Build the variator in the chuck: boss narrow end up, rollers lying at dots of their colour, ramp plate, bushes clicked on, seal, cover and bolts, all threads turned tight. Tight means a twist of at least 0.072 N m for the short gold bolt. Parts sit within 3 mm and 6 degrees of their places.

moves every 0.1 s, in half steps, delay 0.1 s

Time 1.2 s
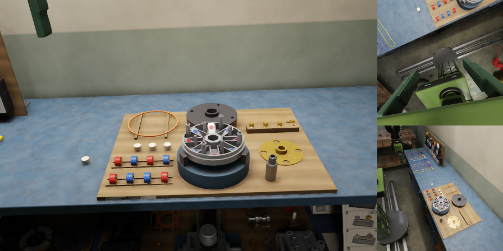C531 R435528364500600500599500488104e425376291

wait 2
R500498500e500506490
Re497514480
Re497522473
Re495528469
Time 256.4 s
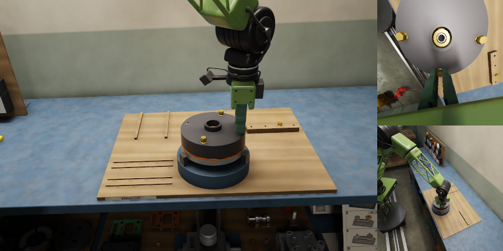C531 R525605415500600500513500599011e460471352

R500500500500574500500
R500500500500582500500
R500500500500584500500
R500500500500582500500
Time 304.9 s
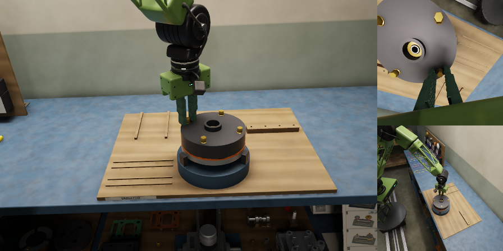C531 R494606427500600500424500435019e443466358

R500500500500416500500
R500500500500418500500
R500500500500418500500
R500500500500418500500
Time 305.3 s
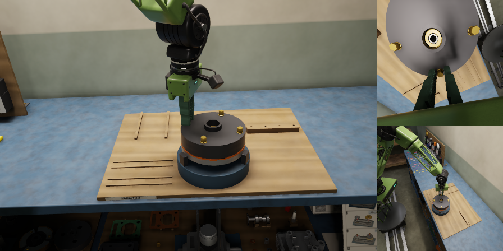C531 R494606428500600500476500403019e443466358

R500500500500416500500
R500500500500416500500
R500500500500418500500
R500500500500418500500
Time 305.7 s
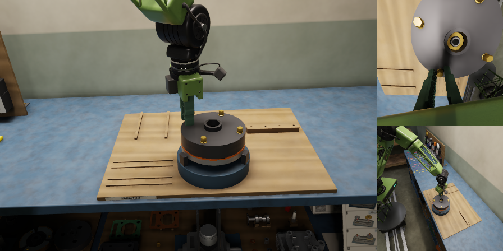C531 R494606428500600500537500407019e443466358

R500500500500416500500
R500500500500416500500
R500500500500418500500
R500500500500418500500
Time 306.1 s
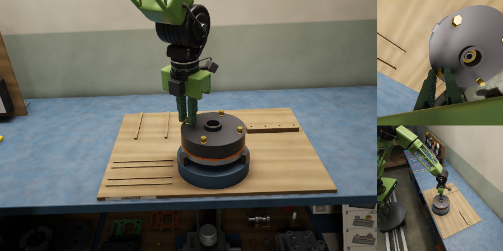C531 R494606428500600500584500446019e443466358

R500500500500418500500
R500500500500416500500
R500500500500416500500
R500500500500418500500
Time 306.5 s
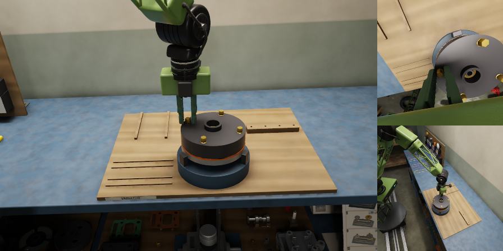C531 R494606428500600500600500504019e443466358

R500500500500418500500
R500500500500416500500
R500500500500416500500
R500500500500418500500
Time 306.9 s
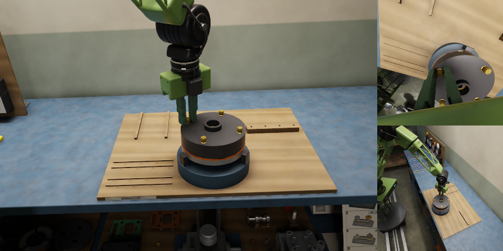C531 R494606428500600500579500562019e443466358

R500500500500418500500
R500500500500418500500
R500500500500416500500
R500500500500424500500
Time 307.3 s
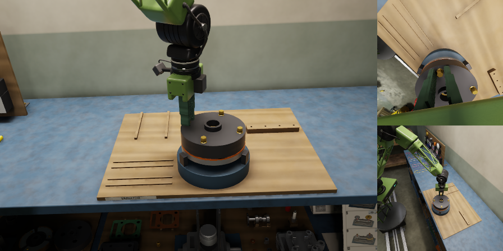C531 R494606428500600500529500596019e443466358

R500500500500436500500
R500500500500458500500
R500500500500482500500
hold
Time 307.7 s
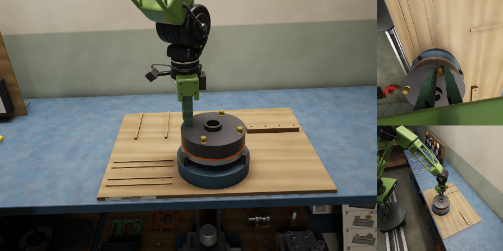C531 R494606428500600500489500599019e443466358

hold
R500500500500504500490
R500500500500508500500
R500500500500524500500
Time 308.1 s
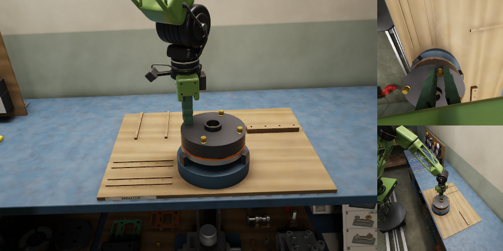C531 R494606427500600500490500600012e443466358

R500500500500542500500
R500500500500560500500
R500500500500574500497
R500500500500582500500
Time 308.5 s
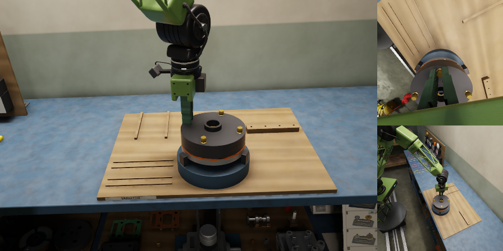C531 R494606427500600500525500597011e443466358

R500500500500582500500
R500500500500582500500
R500500500500582500500
R500500500500584500500
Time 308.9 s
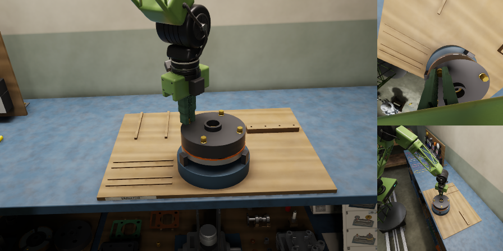C531 R494606427500600500576500564011e443466358

R500500500500584500500
R500500500500582500500
R500500500498582499500
R500500500498582499500
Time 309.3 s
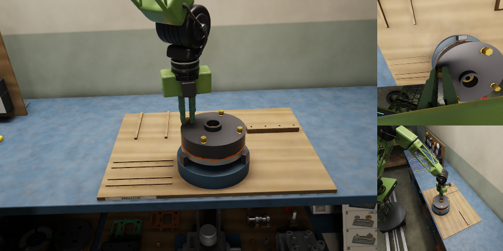C531 R494606427500600500600500500011e443466358

R500500500500582500500
R500500500500582500500
R500500500500584500500
R500500500500584500500
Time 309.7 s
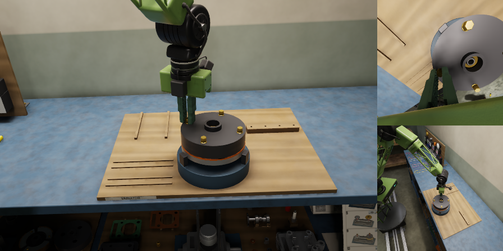C531 R494606427500600500586500449011e443466358

R500500500500582500500
R502500501500582500500
R502500501500582500500
R502500501501582498500
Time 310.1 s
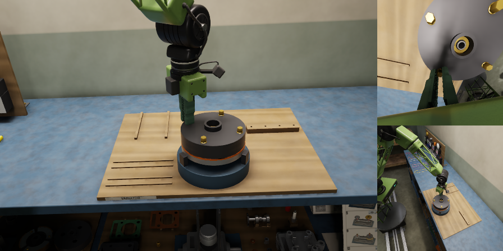C531 R494606427500600500541500409011e443466358

R500500500501582498500
R500500500500584500500
R500500500500584500500
R500500500500582500500
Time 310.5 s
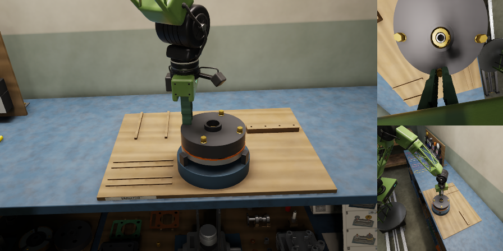C531 R494606428500600500480500402011e443466358

R500500500500582500500
R501500498500582500500
R501500498500582500500
R500500500500582500500
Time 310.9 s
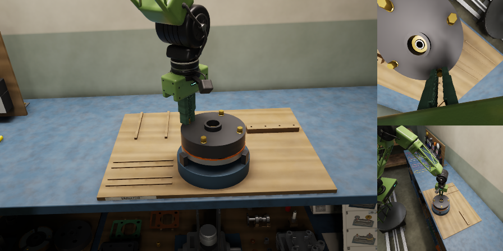C531 R494606428500600500428500431011e443466358

R500500500500584500500
R500500500500584500500
R501500498500582500500
R501500498500582500500
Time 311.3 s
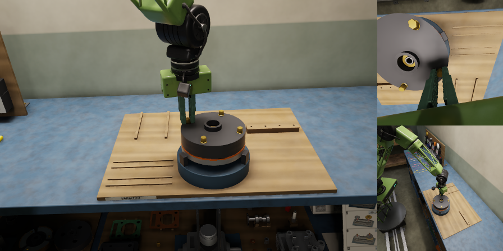C531 R494606428500600500401500486011e443466358

R500500500500574500500
R500500500500560500508
R500500500500538500500
R500500500500518500500
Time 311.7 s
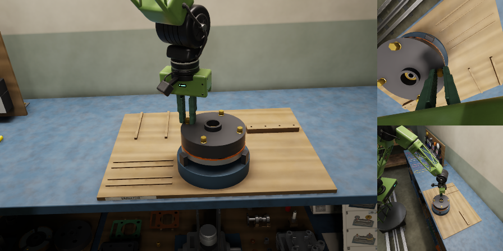C531 R494606428500600500406500535019e443466358

R500500500500488500500
R500500500500462500500
R500498500500440500500
R500500500500424500500
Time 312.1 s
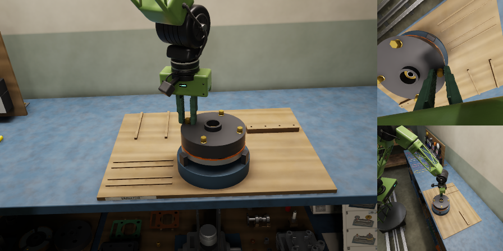C531 R494606428500600500402500521019e443466358

R500500500500418500500
R500500500500418500500
R500500500500416500500
R500500500500416500500
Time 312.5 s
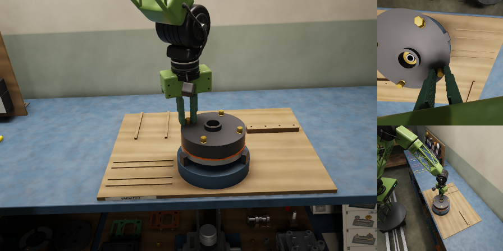C531 R494606428500600500408500462019e443466358

R500500500500418500500
R500500500500418500500
R500500500500416500500
R500500500500416500500
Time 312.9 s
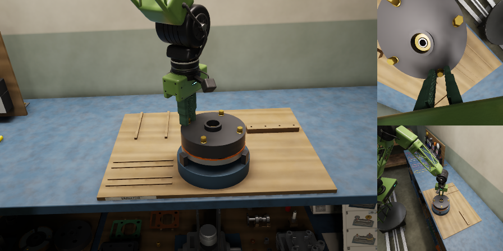C531 R494606428500600500447500415019e443466358

R500500500500418500500
R500500500500418500500
R500500500500416500500
R500500500500416500500
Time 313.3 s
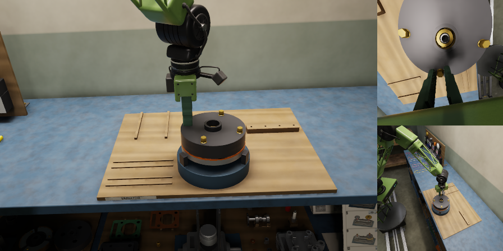C531 R494606428500600500506500400019e443466358

R500500500500418500500
R500500500500418500500
R500500500500418500500
R500500500500416500500
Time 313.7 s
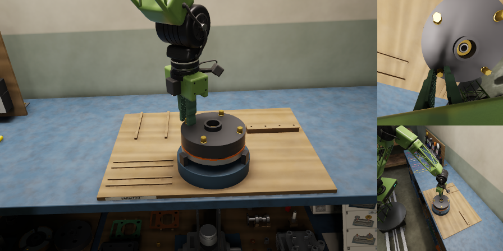C531 R494606428500600500563500422019e443466358

R500500500500416500500
R500500500500418500500
R500500500500418500500
R500500500500416500500
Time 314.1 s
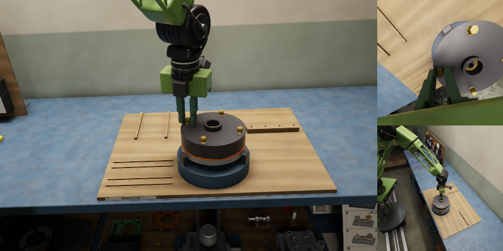C531 R494606428500600500596500473019e443466358

R500500500500416500500
R500500500500418500500
R500500500500418500500
R500500500500416500500
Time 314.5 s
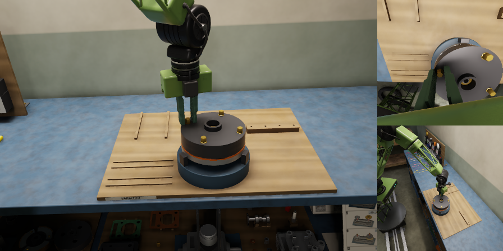C531 R494606428500600500591500541019e443466358

R500500500500416500500
R500500500500418500500
R500500500500418500500
R500500500500418500500
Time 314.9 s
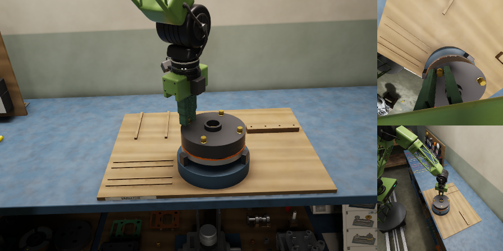C531 R494606428500600500557500582019e443466358

R498500499500416500500
R500500500500424500500
R500500500500436500500
R500500500500458500500
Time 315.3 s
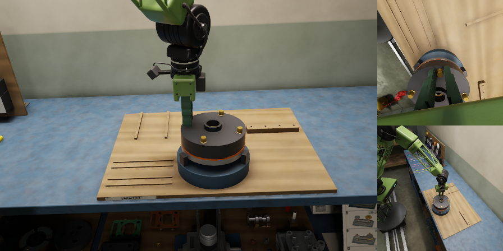C531 R494606428500600500502500600019e443466358

R500500500500482500500
hold
hold
R500500500500502500489
R500500500500504500500
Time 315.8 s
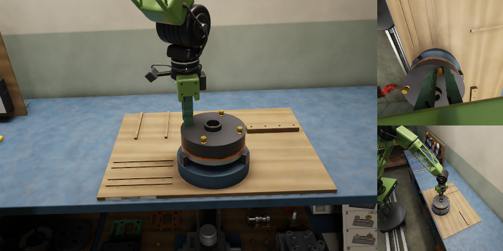C531 R494606427500600500489500599019e443466358

R500500500500508500500
R500500500500522500500
R500500500500540500500
R500500500500560500500
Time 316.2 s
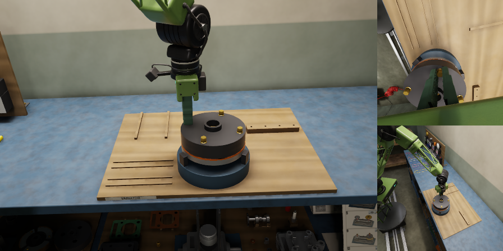C531 R494606427500600500497500600012e443466358

R500500500500576500500
R500500500500582500500
R500500500500582500500
R500500500500582500500
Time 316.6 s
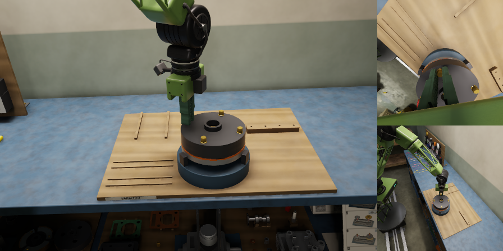C531 R494606427500600500547500588012e443466358

R500500500500582500500
R500500500500582500500
R500500500498584499500
R500500500498584499500
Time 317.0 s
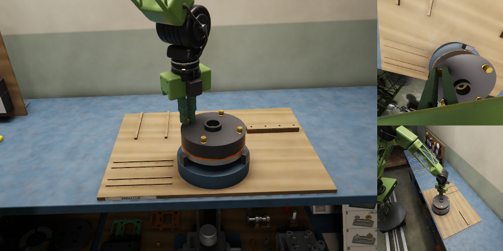C531 R494606427500600500589500545011e443466358

R500500500500582500500
R500500500500582500500
R500500500500582500500
R500500500500582500500
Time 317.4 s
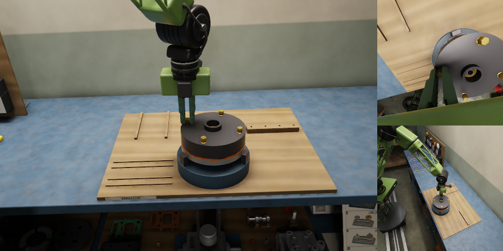C531 R494606427500600500599500485011e443466358

R500500500500584500500
R500500500500584500500
R502500501500582500500
R502500501500582500500
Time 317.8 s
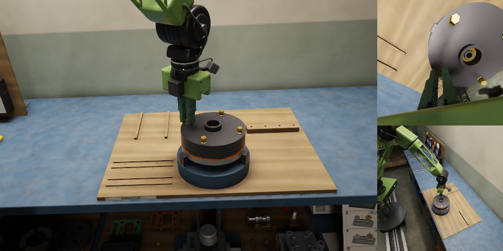C531 R494606427500600500572500430011e443466358

R502500501500582500500
R500500500500582500500
R500500500498582499500
R500500500498584499500
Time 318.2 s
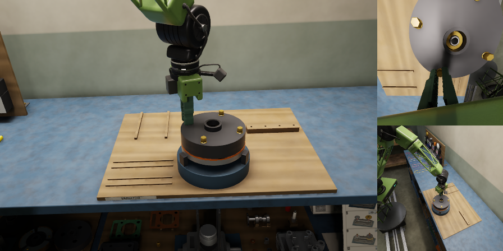C531 R494606427500600500519500402011e443466358

R500500500500584500500
R500500500500582500500
R501500498500582500500
R500500500501582498500
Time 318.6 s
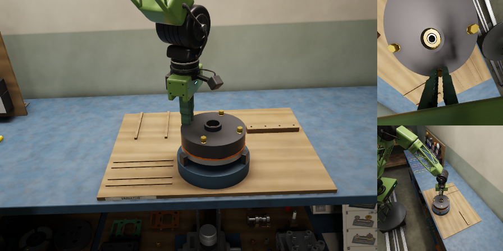C531 R494606428500600500458500409011e443466358

R500500500500582500500
R500500500500582500500
R501500498500584500500
R501500498500584500500
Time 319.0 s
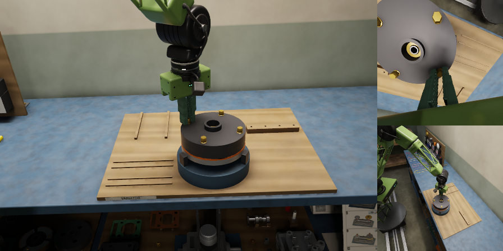C531 R494606428500600500414500450011e443466358

R500500500500582500500
R500500500498582499500
R500500500500572500500
R500500500500560500508
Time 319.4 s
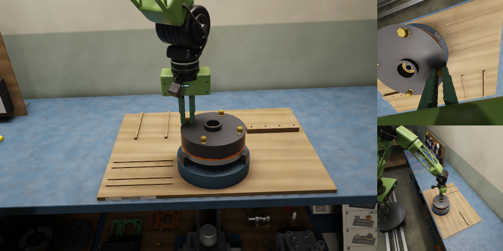C531 R494606428500600500400500509011e443466358

R501498498500540500500
R500498500500518500500
R500500500500488500500
R500502500500462500500
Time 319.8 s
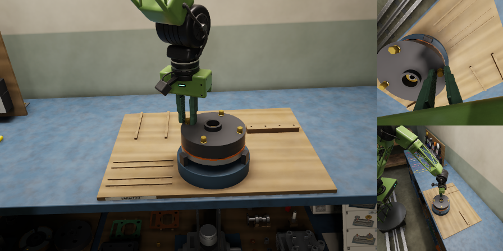C531 R494606427500600500408500539019e443466358

R500500500500440500500
R500498500500424500500
R500500500500418500500
R500500500500418500500
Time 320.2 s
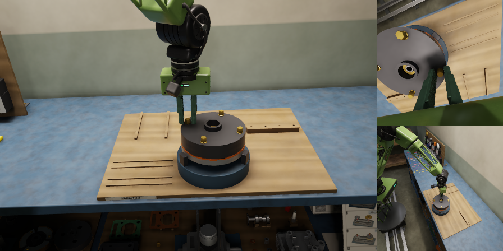C531 R494606428500600500400500499019e443466358

R500500500500416500500
R500500500500416500500
R500500500500418500500
R500500500500418500500
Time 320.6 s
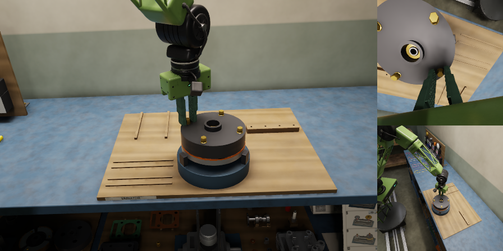C531 R494606427500600500419500441019e443466358

R500500500500416500500
R500500500500416500500
R500500500500418500500
R500500500500418500500
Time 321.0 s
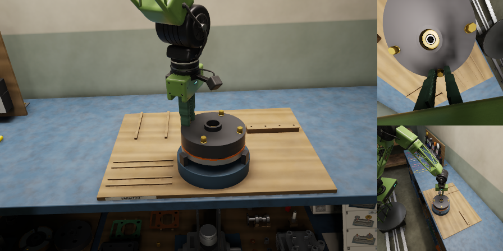C531 R494606427500600500468500405019e443466358

R500500500500416500500
R500500500500416500500
R500500500500418500500
R500500500500418500500
